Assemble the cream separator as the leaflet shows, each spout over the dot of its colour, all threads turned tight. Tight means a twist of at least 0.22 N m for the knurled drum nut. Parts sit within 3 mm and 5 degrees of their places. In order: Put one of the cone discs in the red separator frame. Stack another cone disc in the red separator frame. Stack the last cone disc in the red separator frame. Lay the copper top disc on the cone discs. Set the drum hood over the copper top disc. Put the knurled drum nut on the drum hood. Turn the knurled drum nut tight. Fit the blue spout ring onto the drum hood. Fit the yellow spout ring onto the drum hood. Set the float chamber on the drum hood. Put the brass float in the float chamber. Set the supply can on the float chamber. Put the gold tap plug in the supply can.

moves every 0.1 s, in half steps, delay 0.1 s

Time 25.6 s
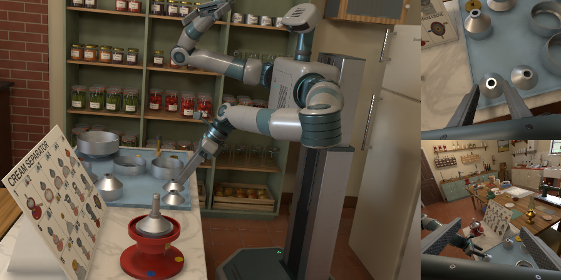C516 R490492652465533412414527544128e472532750 L487622570448585502503500600050e575549504

L470548504e467518510
L477536503
L483528503
L490518501
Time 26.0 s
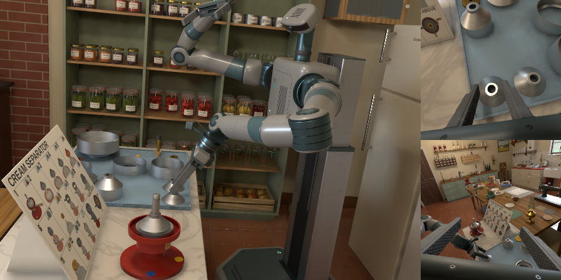C516 R490492652465533412414527544128e472532750 L482629570448585502503500600050e571552505

L496508501
hold
hold
L501498501500500500460
L501498501500500500460
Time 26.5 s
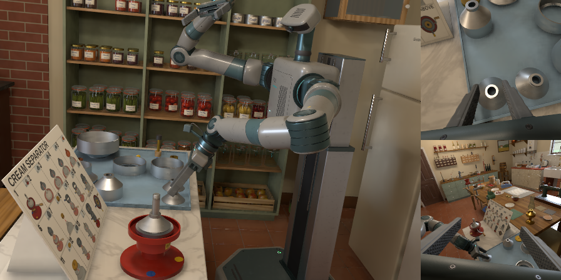C516 R490492652465533412414527544128e472532750 L482630570448585502503500600050e570552506

L501498501500500500460
L501498501500500500490
L501494501500500500490
L501472501500500500490
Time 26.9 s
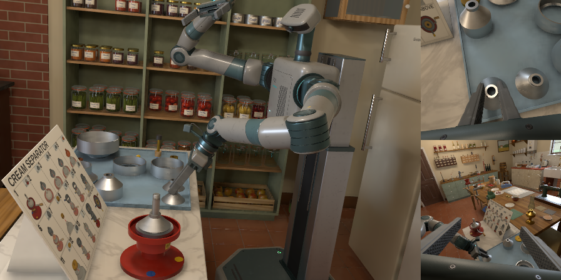C516 R490492652465533412414527544128e472532750 L482630570448585502503500600027e570552506

L500446497
L500414477499494501500
L499394450500486500500e533452488
L498398415500476500500e547452488
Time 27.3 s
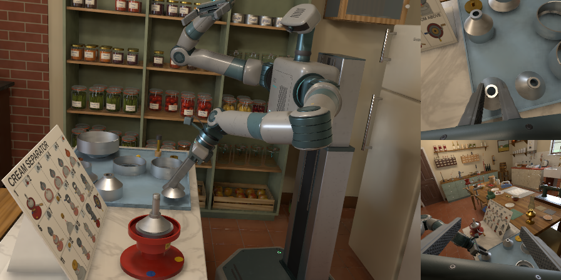C516 R490492652465533412414527544128e472532750 L481620567447585500500500600027e573548504

L495410387500468500500e554458486
L496426367500464500500e560472486
L494434357500460500500e555482488
L494438354500460500500e544482493
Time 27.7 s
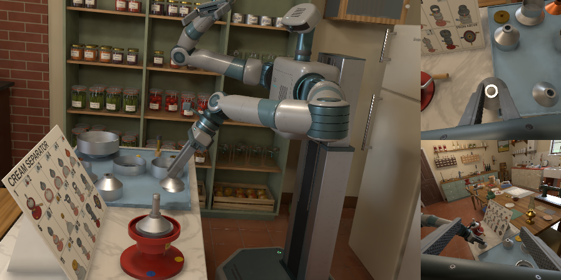C516 R490492652465533412414527544128e472532750 L480607547448585491482499598027e583542502

L493440353497458500500
L496440353497458500500
L496440353497458500500
L496438353499458501500
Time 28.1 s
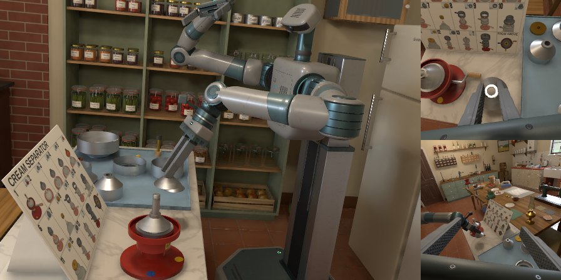C516 R490492652465533412414527544128e472532750 L479599527451585481463500593027e588540501

L497440354499458501500
L497438354499458501500e499482501
L496438356499460501500e489480503
L497442360497460500500e482478504
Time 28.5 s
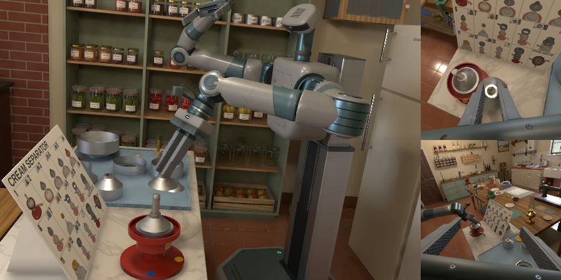C516 R490492652465533412414527544128e472532750 L478590503457585471443499582027e590539501

L497450368497462500500
L498478395497470500500
L498508424497478500500
L500534458
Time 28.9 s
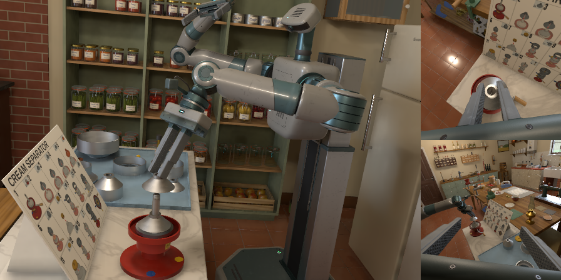C516 R490492652465533412414527544128e472532750 L478584482464585463428500569027e587536502

L500544480
L501534496
L503518500500498500500
hold
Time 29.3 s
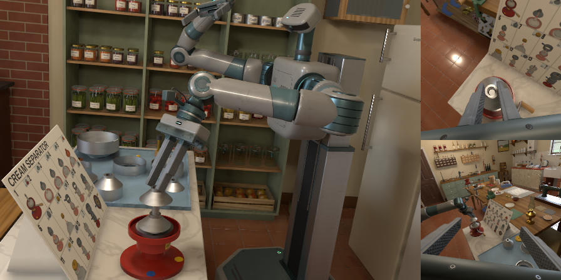C516 R490492652465533412414527544128e472532750 L478590479465585461426500567027e587538502

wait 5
L501494504
hold
hold
hold
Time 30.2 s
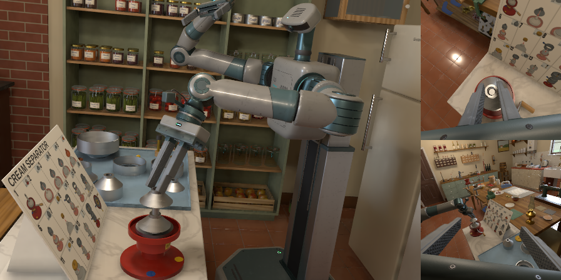C516 R490492652465533412414527544128e472532750 L478590479465585461425500567027e586538502

hold
L500504503500500503500
L501512504
L503520503
L503526503
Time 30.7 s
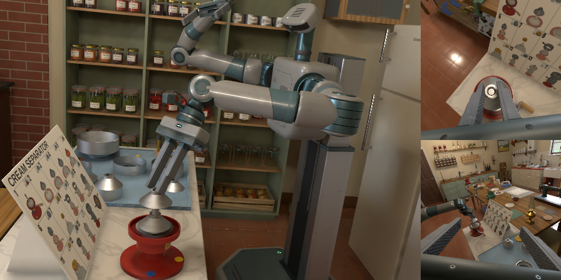C516 R490492652465533412414527544128e472532750 L478592479464585461425499567027e587539502

L501534501
L501542501
L501546501
L503544503
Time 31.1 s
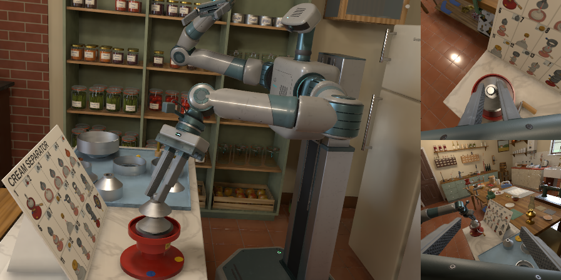C516 R490492652465533412414527544128e472532750 L478598479464585461425499567027e587541501

L503538503
L503528503
hold
hold
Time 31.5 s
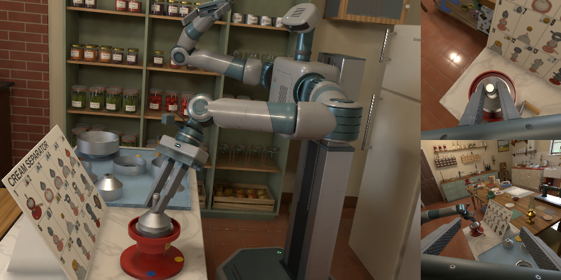C516 R490492652465533412414527544128e472532750 L478604479464585461425499567027e587542501

hold
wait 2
L500500503500500500515
hold
L500498503
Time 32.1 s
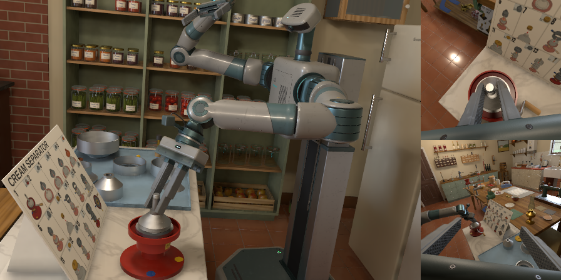C516 R490492652465533412414527544128e472532750 L478605479464585461425499567042e587543501

hold
L507484507
L515464516
L525448540500504500508e516480499
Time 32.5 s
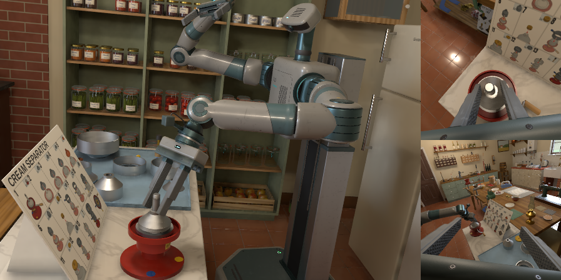C516 R490492652465533412414527544128e472532750 L478603480464585461425499567042e588543501

L530440571499512499500
L530454605499522499500
L523482629499530499500
L516506644500536500500
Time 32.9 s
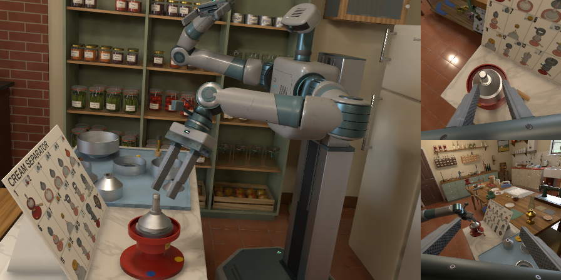C516 R490492652465533412414527544128e472532750 L482596490462585463430500572050e591540501

L510522653501540499500
L510528656501542499500
L508530657501544499500e483502503
L510528658501544499500e477498503
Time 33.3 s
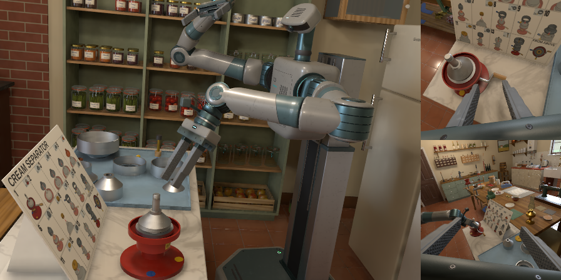C516 R490492652465533412414527544128e472532750 L484600517454585473449500586050e593542501

L510528658501544499500
L511528660501544499500
L513530659501544499500
L511530657501544499500
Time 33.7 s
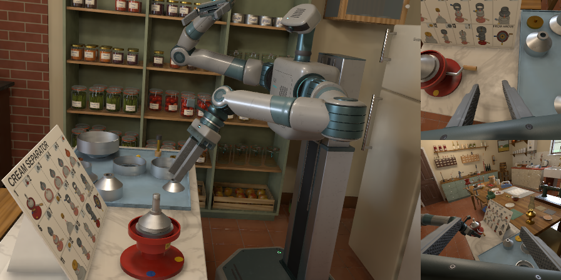C516 R490492652465533412414527544128e472532750 L485604538450585483468501595050e589541501

L511530657501542499500e435506511
L511528657501542499500e423504516
L514528657501542499500e416508520
L515526656500542500500e413508523
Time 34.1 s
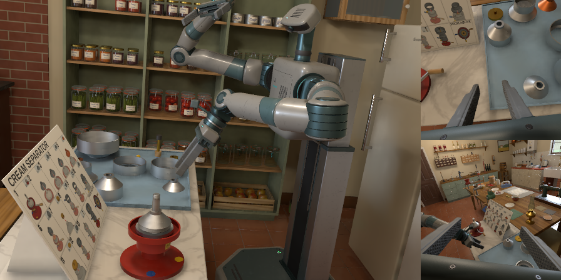C516 R490492652465533412414527544128e472532750 L487609566448585496494501600050e576543504

L514526651501542501500e411510529
L513524636501538501500
L510520613501532499500
L509514581501522499500
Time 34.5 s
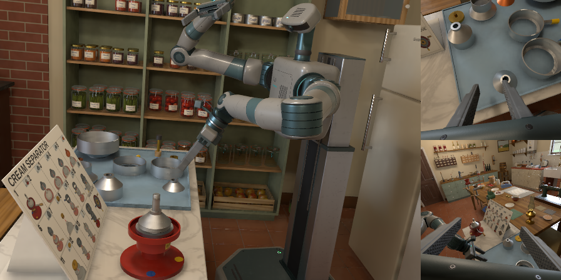C516 R490492652465533412414527544128e472532750 L488613586448585506513501599050e565544507

hold
hold
hold
hold
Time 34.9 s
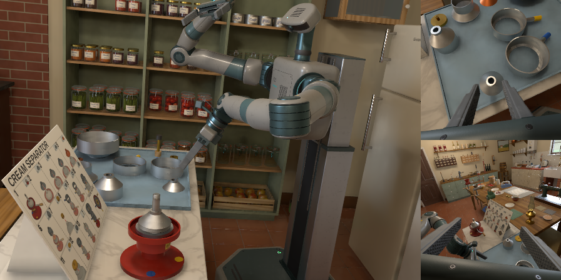C516 R490492652465533412414527544128e472532750 L489615593449585511520500598050e558545510

L501498501
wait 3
L501500499
hold
hold
L501498501
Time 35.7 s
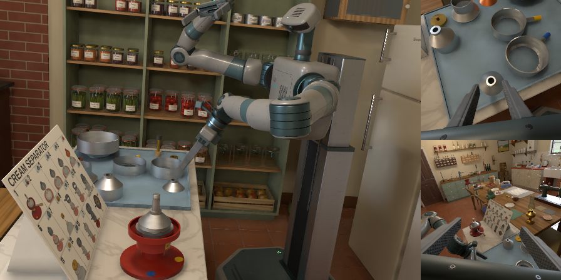C516 R490492652465533412414527544128e472532750 L489615593449585511520500598050e559546510

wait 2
L491516503
L480534505
L469552508
L465560510e469534517
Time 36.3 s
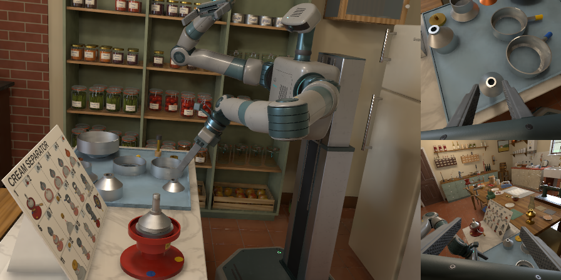C516 R490492652465533412414527544128e472532750 L486619594449585511520500598050e557548511

L465556510e470534518
L472548508e474528517
L479538507e480520511
L484530504e486516508
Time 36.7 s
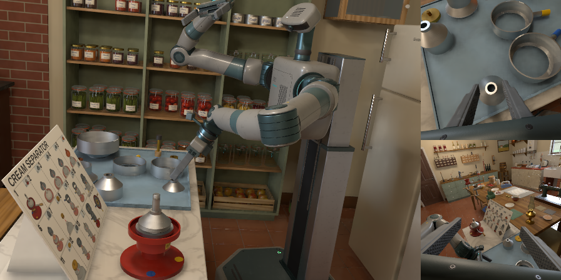C516 R490492652465533412414527544128e472532750 L481627595449586511520500598050e553552513

L491518503
hold
hold
hold
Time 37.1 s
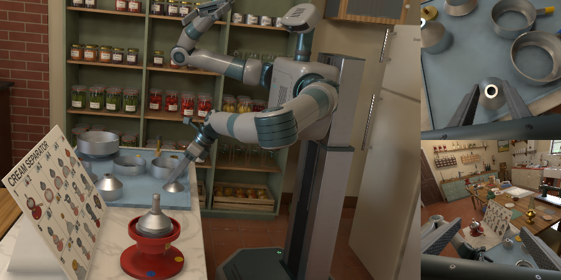C516 R490492652465533412414527544128e472532750 L480630595449585511520500598050e551554514

hold
L501498501500500500460
L501498501500500500460
L501498501500500500460
L501498501500500500490
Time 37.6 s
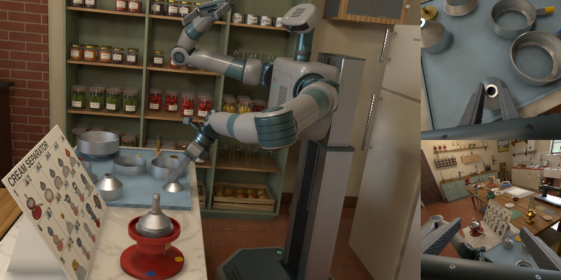C516 R490492652465533412414527544128e472532750 L480630595449585511520500598026e551554514

L501484501500500500490
L501460501500500500490
L502430487499498501500
L500406463500492500500
